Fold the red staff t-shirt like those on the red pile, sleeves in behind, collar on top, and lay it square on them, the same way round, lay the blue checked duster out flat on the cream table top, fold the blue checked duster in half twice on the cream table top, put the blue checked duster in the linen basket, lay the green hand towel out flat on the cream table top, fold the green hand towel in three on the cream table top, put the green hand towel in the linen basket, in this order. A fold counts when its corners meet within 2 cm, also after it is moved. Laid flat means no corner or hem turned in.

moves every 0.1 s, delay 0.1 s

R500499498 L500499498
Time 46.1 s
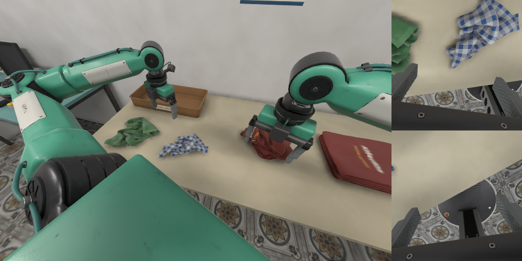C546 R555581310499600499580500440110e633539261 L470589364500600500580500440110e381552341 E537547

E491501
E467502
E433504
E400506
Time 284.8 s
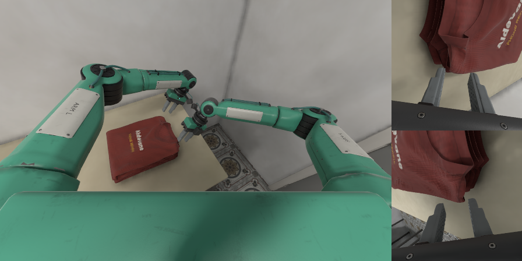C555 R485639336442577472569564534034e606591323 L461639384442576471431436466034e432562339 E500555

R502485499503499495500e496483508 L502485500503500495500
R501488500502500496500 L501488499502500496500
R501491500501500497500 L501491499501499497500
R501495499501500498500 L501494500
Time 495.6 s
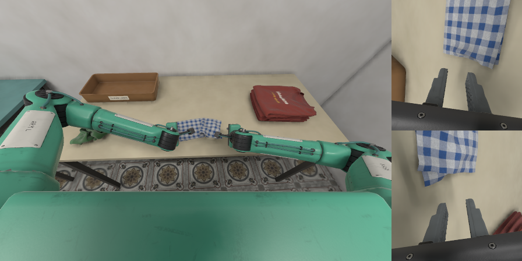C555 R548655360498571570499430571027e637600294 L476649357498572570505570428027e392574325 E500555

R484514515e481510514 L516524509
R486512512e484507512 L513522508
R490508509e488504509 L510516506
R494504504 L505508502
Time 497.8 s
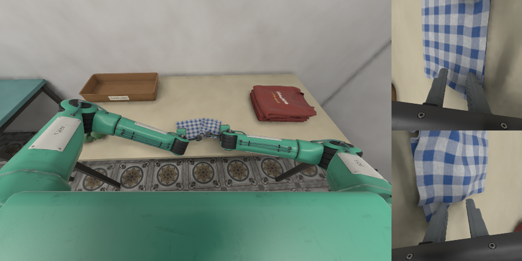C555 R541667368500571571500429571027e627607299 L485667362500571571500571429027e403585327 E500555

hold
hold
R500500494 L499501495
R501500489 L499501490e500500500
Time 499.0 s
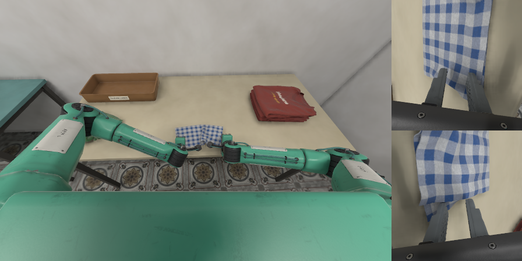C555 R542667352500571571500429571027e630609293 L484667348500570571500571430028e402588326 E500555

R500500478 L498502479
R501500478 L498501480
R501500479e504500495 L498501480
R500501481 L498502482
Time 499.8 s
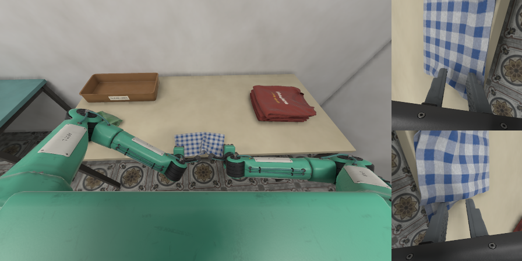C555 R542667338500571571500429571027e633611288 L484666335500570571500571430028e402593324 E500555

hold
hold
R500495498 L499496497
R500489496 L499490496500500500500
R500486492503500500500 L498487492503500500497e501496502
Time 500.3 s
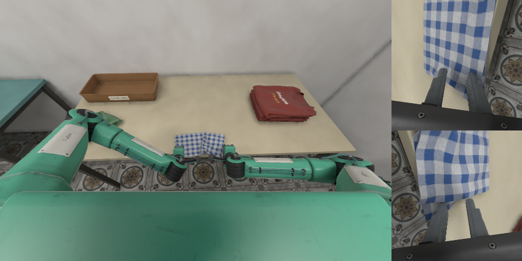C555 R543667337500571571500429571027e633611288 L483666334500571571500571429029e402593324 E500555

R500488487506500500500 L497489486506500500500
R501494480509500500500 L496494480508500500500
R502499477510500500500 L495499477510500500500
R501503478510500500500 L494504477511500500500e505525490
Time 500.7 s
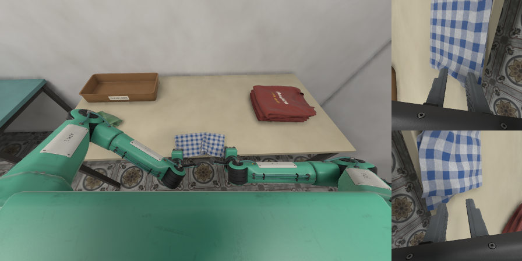C555 R543662332500565576500424565027e635612285 L482662329500565576500576435026e403594323 E500555

R501508481510500500500 L494508480510500500500e500530483
R500513485510499500500 L495512484509500500503e496531479
R500515489509499500500 L495515488508500500500e494528478
R500513492506500500500 L495514491507500500500e495522482
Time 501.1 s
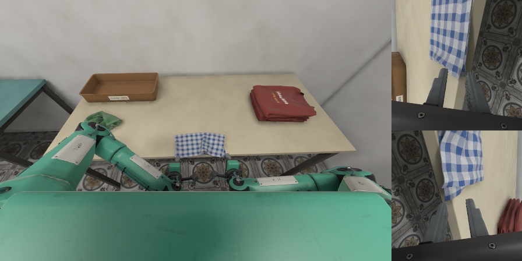C555 R544666324500553585500415553027e635616278 L480665321500553585500585447027e404606317 E500555

R500510495504500500500 L496510494505500500497e496515487
R500506497 L498505497e498507493
R499501499501500500500 Le499501498
L500500499
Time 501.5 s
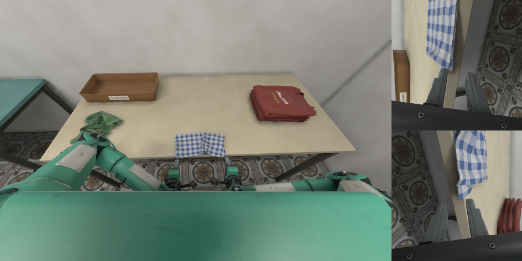C555 R544670322499547588500412547027e634619276 L479670319500547588500588453026e402613311 E500555

R500499499
hold
L500499499501500500503
hold
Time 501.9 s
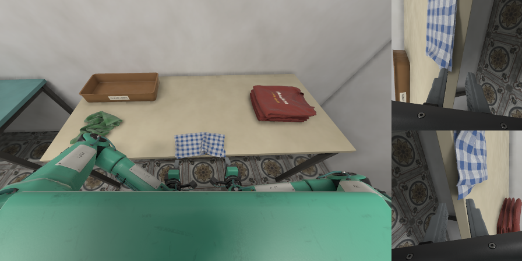C555 R544670322500547588500412547027e634619276 L479670319500547588500588453026e402613311 E500555

L500500499500500500500
L499500499500500500497
L499499499
hold
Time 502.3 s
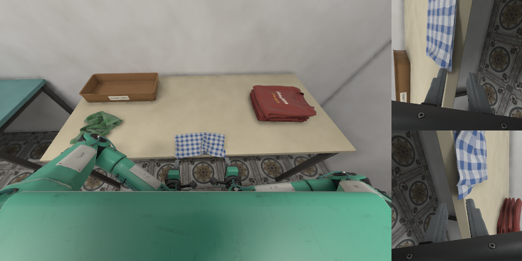C555 R544670322500547588500412547027e634619276 L479670319500547588500588453026e402613311 E500555

R500500501500500500495 L499500501500500500497
R499502503 L498501504e494500496
R499503506 L497501507500500500497e489500494
R498504509 L495502510e488500493
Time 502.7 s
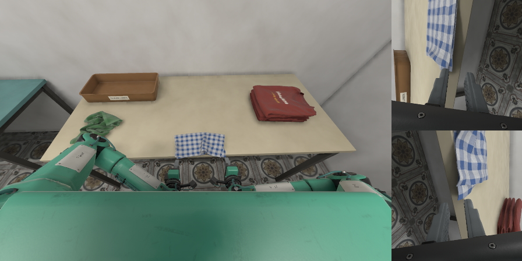C555 R544671323500547588500412547022e633619276 L478670319500547588500588453023e401613311 E500555

R499504509 L495502510e488499494
R499503507 L496502507e490500493
R499501503 L497500504e493501495
R499500501 L499500501e497501498
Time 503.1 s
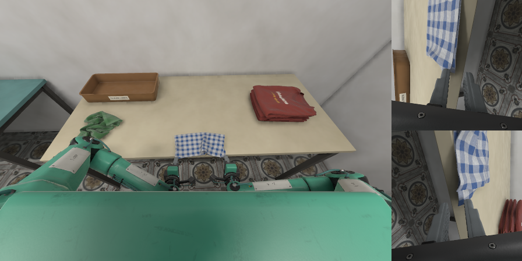C555 R543673327500547588500412547022e633619278 L477671323500547588500588453020e396614307 E500555

hold
hold
hold
R497499499 L498499499e496501496
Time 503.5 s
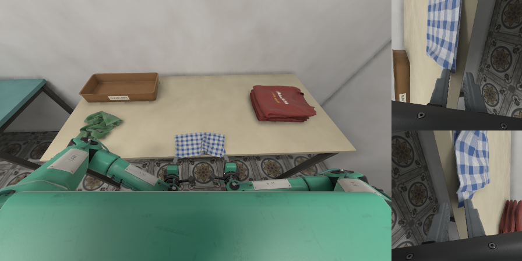C555 R543673327500547588500412547022e632619278 L477671324500547588500588453020e396614307 E500555

R495499499 L497498499e493502493
R492498499 L495497500e491501492
R490498499 L494496501e490500492
R489498499 L494496501500500500500e491499494
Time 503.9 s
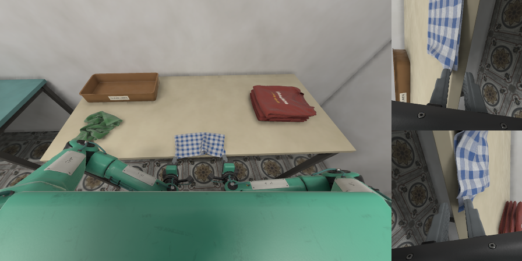C555 R541672327500547588500412547022e631620279 L475671324500547588500588453020e393614305 E500555

R490498499 L494498501
R495499500 L497500503
R498500501 L499502505
R500500501 L500502505
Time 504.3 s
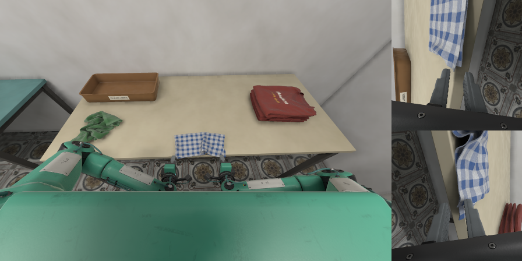C555 R538672327500547588500412547022e628622280 L474670326500547588500588453020e390614303 E500555

R500500501 L500501504
L500500502
L500500500
hold
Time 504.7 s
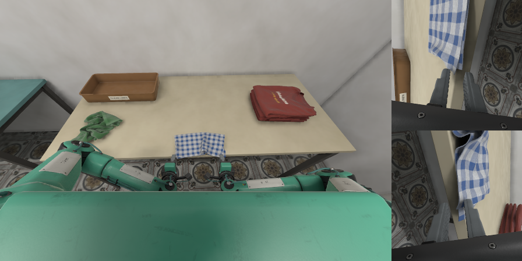C555 R538673328500547588500412547022e628622280 L474671327500547588500588453020e390613303 E500555

hold
R500499499500500500478 L500499499500500500480
hold
hold
hold
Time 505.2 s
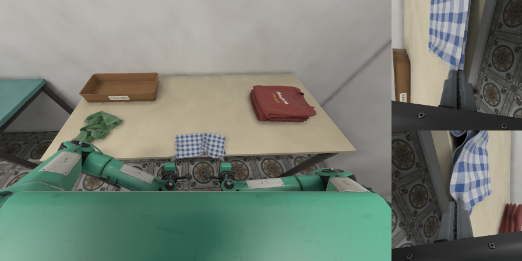C555 R538672328500547588500412547002e628622280 L474671328500546589500589454002e390613303 E500555

hold
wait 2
R499493499e499498505 L500495498
R500486499e501495506 L500489498
R501480502497500500500 L499482501496500500500
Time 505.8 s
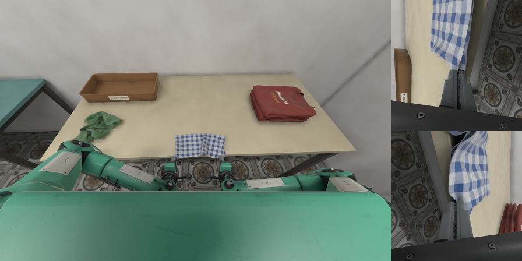C555 R538671328500547588500412547002e628622281 L474670327500546589500589454002e390613304 E500555

R503477504494501500500 L497478504493500500500
R504476507491500500500 L497477508491500500500e490479509
R504476509490500500500 L497478509490500500500e491477510
R504477509490500500500 L497479509490500500500
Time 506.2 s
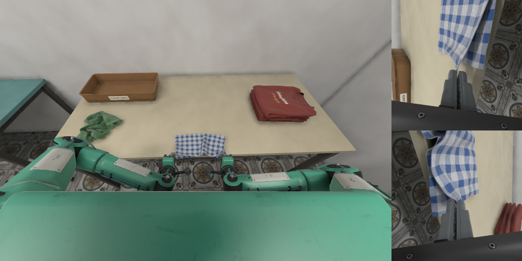C555 R539662330500554584500416554002e631617284 L473661329500554584500584446002e386607306 E500555

R504480508491500500500 L497482508491500500500
R503484506493500500500 L498485506493500500500
R502488504495500500500 L498488504495500500500
R501493501 L499494502
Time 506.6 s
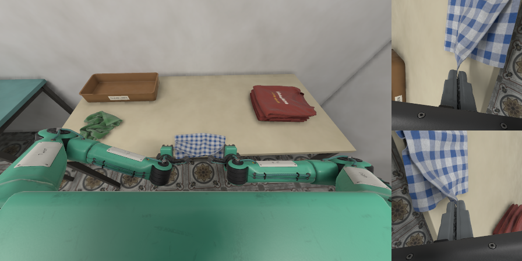C555 R540654333500565576500424565002e633611288 L472654333500565576500576435002e383599308 E500555

hold
R500499499 L500499499
hold
R500498500499500500500 L500499500499500500500
R500494504497500500500 L499495504497500500500
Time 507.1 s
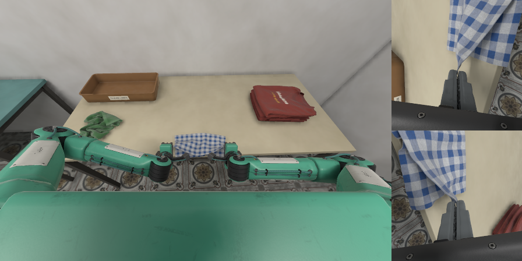C555 R541652334500567574500426567002e634610288 L472652333500567574500574433002e382598308 E500555

R501489509495500500500 L499489509495500500500
R502484514492500500500 L498484515492500500500
R503480518489500500500 L498480519489500500500
R503478520488501500500 L498478520488500500500
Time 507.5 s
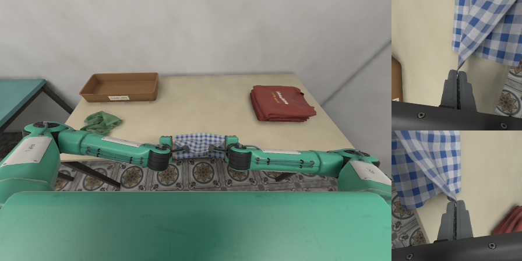C555 R541647339500574568500432574002e634607292 L471647339500574568500568426002e380593310 E500555

R503477519489501500500e499479519 L498478520489500500500e496472509
R502476518489500500500 L497477518489500500500
R502475516489500500500 L498475516489499500500
R502474513489500500500 L499473514489499500500
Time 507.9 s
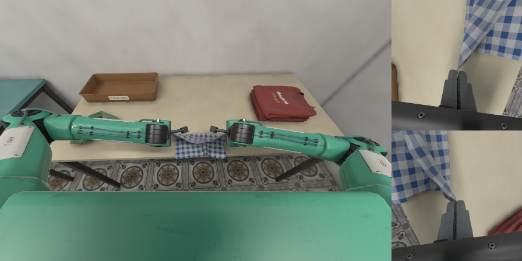C555 R542638347500584554500446584002e634598299 L470638347500584554500554416002e378581313 E500555

R501472511489500500500 L499471511489500500500
R501470510489500500500 L498470510489500500500
R501470508489500500500 L498470508489500500500
R500469505491500500500 L499470505491500500500
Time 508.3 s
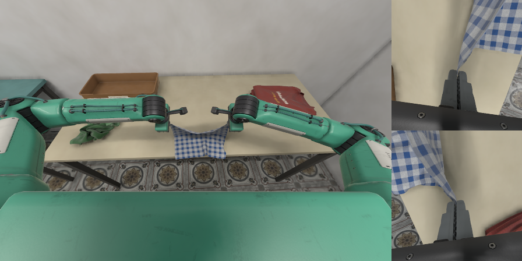C555 R543626353500592540500460592002e632591306 L469626352500592540500540408002e378572315 E500555

R500469501493500500500 L500469501493500500500
R500468498495500500500 L500467498495500500500e501481504
R500467496496500500500e497482510 L500467496496500500500e500480504
R500467494496500500500e501471510 L500467495496500500500
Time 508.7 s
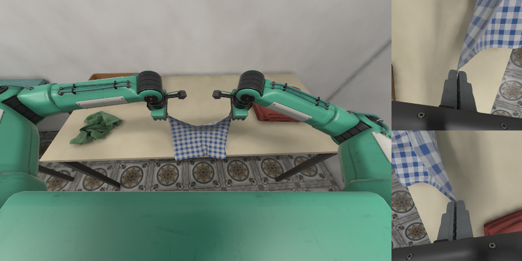C555 R543612353500595530500470595002e630584311 L469612353500595531500531405002e378564317 E500555

R500467494496500500500e504462509 L500467494496500500500
R500467493e503463507 L500468493
R500467492e502466505 L500468492499500500500
R500469492e502467503 L500469492
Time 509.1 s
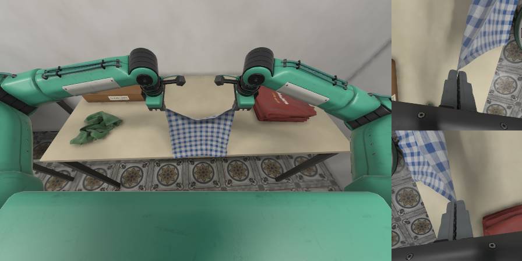C555 R543598351500596526500474596002e631570314 L469599351500596526500526404002e379557318 E500555

R500472492e501474502 L500472492
R500478493e500478501 L500477494
R500484495e501481500 L500484495
R500490498e501487500 L500491497
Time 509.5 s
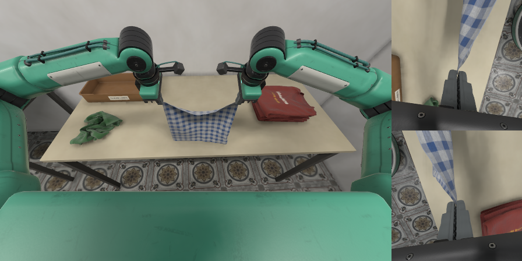C555 R543588348500596526499474596002e631558315 L469588348500596526500526404002e379551318 E500555

Re500496500
hold
hold
hold
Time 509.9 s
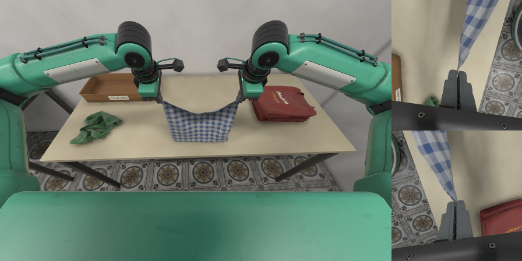C555 R543586348500596526500474596002e632555315 L469586348500597526500526403002e379550318 E500555

hold
hold
hold
hold
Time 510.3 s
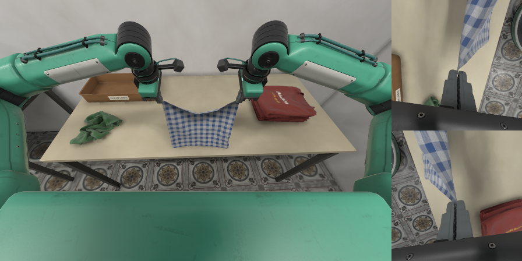C555 R543586348500596526500474596002e632555315 L469586348500597526500526403002e379550318 E500555

hold
hold
hold
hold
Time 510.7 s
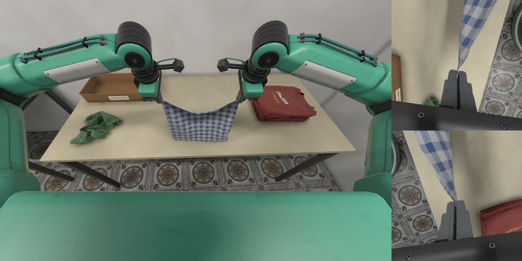C555 R543586348500596526500474596002e632555315 L469586348500597526500526403002e379550318 E500555

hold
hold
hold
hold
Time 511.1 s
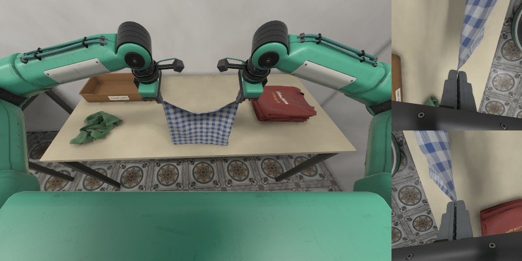C555 R543586348500596526500474596002e632555315 L469586348500597526500526403002e379550318 E500555

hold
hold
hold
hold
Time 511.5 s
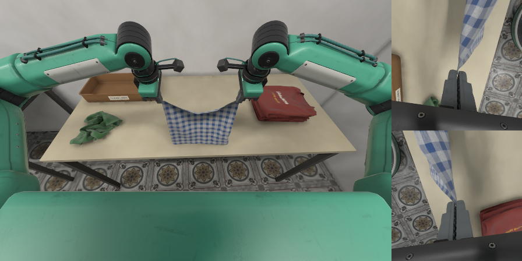C555 R543586348500596526500474596002e632555315 L469586348500597526500526403002e379550318 E500555

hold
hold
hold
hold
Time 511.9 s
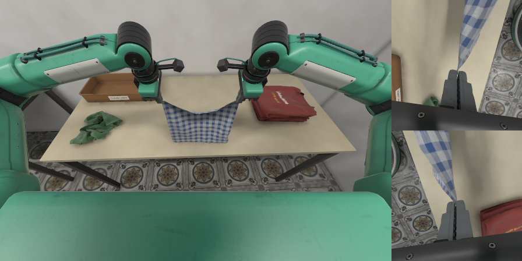C555 R543586348500596526500474596002e632555315 L469586348500597526500526403002e379550318 E500555

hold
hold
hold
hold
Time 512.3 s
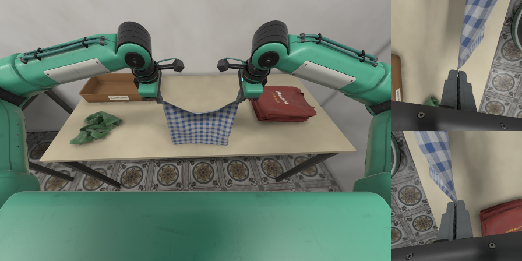C555 R543586348500596526500474596002e632555315 L469586348500597526500526403002e379550318 E500555

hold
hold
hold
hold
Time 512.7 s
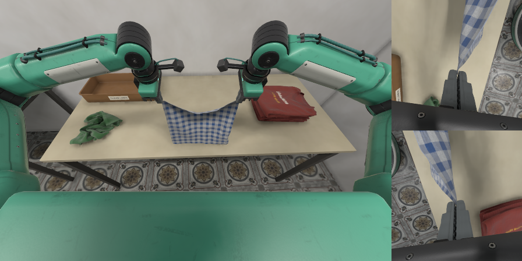C555 R543586348500596526500474596002e632555315 L469586348500597526500526403002e379550318 E500555

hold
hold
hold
R500499495500501500500 L499498497
R501498490500502500500 L498498495500501500500
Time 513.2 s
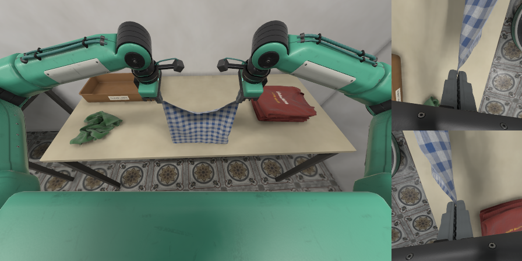C555 R543586348500596526500474596002e632555315 L469586348500597526500526403002e379550318 E500555

R501497486500503500500 L498498493500503500500
R501497484500503500500 L498497491500503500500
R501497483500503500500e503491497 L498497491500503500500
R501498483499503500500e506483495 L498498491500503500500
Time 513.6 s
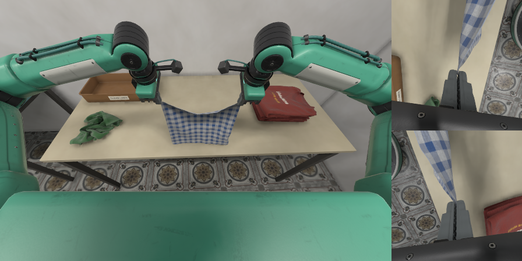C555 R544586343501596526503474596002e633554314 L468586346501596526497526404002e378549317 E500555

R501499482499502500500 L498499489500503500500
R500500483500501500500 L497500486
R501501484500501500500 L497501486
R501501485 L497501486
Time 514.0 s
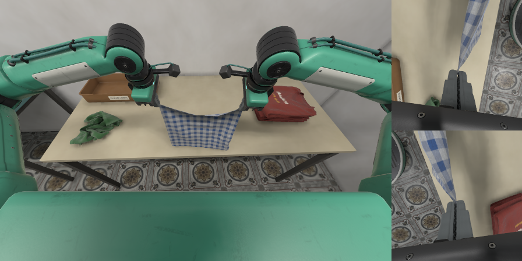C555 R544585336502597526506474596002e634550313 L467586341502596526493526404002e376550316 E500555

R500501488 L498501488
R500501491 L499501491
R500500495 L500500495499500500500
hold
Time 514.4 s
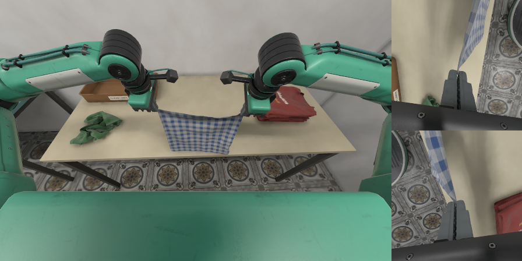C555 R545586332502597526507474596002e635550312 L467586337502596526493526404002e375550315 E500555

L500499499
hold
hold
hold
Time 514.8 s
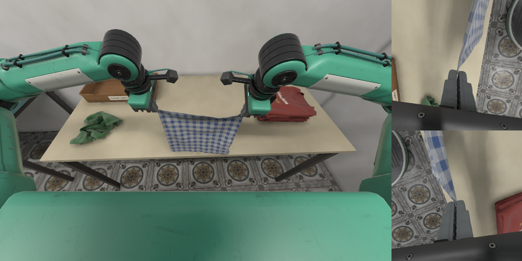C555 R545586331502597526507474596002e635550312 L467586336502597526493526404002e375550314 E500555

hold
hold
R500504504499500500500 L500504504
R501509510 L500509510499500500500
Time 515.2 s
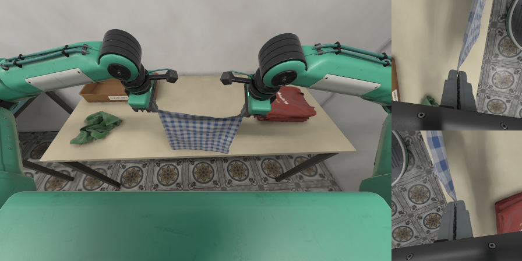C555 R545586331502597526507474596002e635550312 L467586337502597526493526404002e375550314 E500555

R501514516498500500500 L501514516498500500500
R502517520497500501500 L502518520497500500500
R502519521497500501500 L502519521497500500500
R502519521497500500500 L502518521497500501500
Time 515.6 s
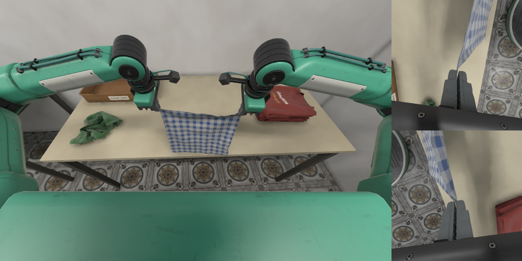C555 R545592338502597523507477597002e635554312 L467592343502597523493523403002e376554316 E500555

R502518521496500500500 L501518521496500501500
R502517521495500500500 L501518522495500500500
R501517522496500500500 L501518522496500500500
R501518522496500501500e493507505 L501517522496500500500
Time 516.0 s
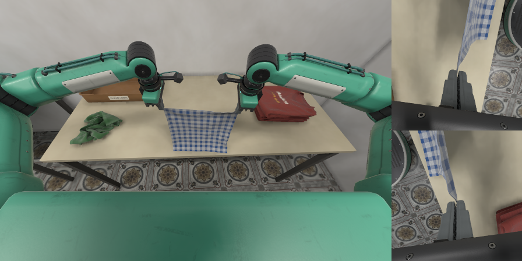C555 R546600348501599516507484598002e634558313 L468601353501599516493516402002e379558318 E500555

R502518522496500501500e493507505 L501518521496500500500
R502517521496500500500e493507506 L502517521496500500500
R502518521496500500500e493508506 L502518521496500500500
R502517522497500500500 L501518522496500500500
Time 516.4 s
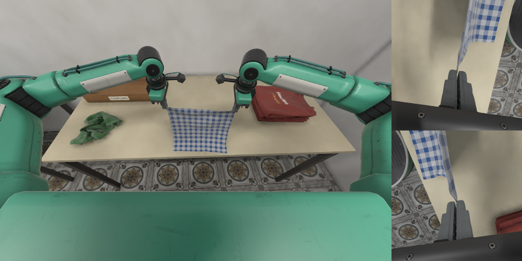C555 R546609358501600509507491599002e631562315 L468609363501600510493510401002e383562321 E500555

R501518521497500500500 L501518521497500501500
R502518521496500500500 L501519520497500501500
R502518521496500501500 L502518521497500500500
R502518521497500501500 L502518522497500500500e516504509
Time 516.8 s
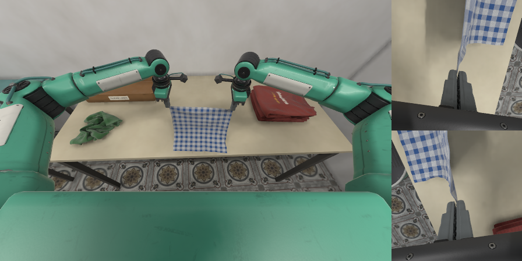C555 R547617367501600503507497600002e627565318 L469617372500600504493504400002e388566324 E500555

R502518521497501500500 L501518521496500500500e517505509
R501518521497500500500 L501517521496500500500
R501517522497500500500 L501517521497500500500
R501517522496500500500 L501518521497500501500
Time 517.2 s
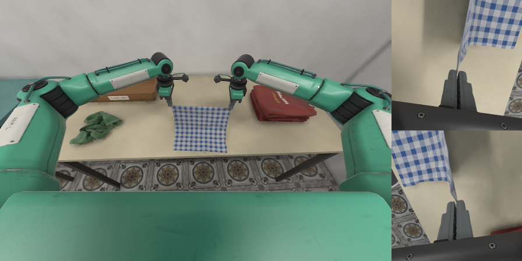C555 R548625377500600498507502600002e622569321 L470625382500600497493497400002e395568327 E500555

R502517521496500500500 L502518521497500501500
R502518521497500500500 L502517522496500500500
R502517522497500501500 L501517522496500500500
R502517522497500501500e477506511 L501518521497500500500
